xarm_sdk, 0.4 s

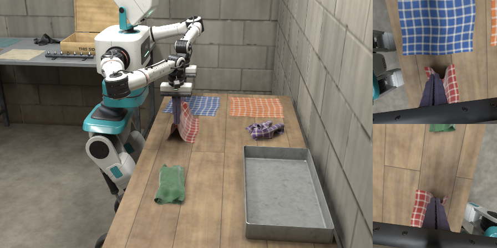R 333 -294 105, 1 0 -100, -100 -3 -1, 1. L 326 -37 105, 0 0 -100, 100 3 0, 1. Base. Camera 582 -2033 876, -11 91 -41, 99 12 0
right.set_servo_cartesian([333.1, -294.3, 105.0, -179.6, 0.3, -88.5])
right.set_gripper_position(9)
left.set_servo_cartesian([326.3, -36.5, 104.6, 179.8, 0.2, 91.4])
left.set_gripper_position(9)
base.move(0.0, 0.0, 0.0)

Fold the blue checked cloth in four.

right.set_servo_cartesian([311.9, -294.8, 147.6, -180.0, 0.1, -88.9])
right.set_gripper_position(0)
left.set_servo_cartesian([306.9, -36.6, 148.0, 179.9, 0.1, 91.3])
left.set_gripper_position(0)
base.move(0.0, 0.1, 0.0)
